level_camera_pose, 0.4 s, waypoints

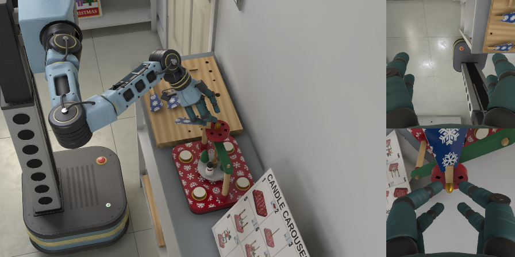R 91 1192 1073, 59 80 -14, 22 2 98, 21, tips 19 -18 131, 19 19 131, -19 18 131, -19 -18 131. L -112 1155 1722, 0 100 0, 23 0 -97, 112, tips 19 66 131, 19 -66 131, -19 -66 131, -19 66 131. Base. Camera 1475, 3 76 65, 100 -4 0
R523798518559580486522502598021t500500500i500500500m500500500r500500500 L472789681500600500523500403112t500500500i500500500m500500500r500500500 B500500500

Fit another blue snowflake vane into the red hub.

R502799537547582468554501584021
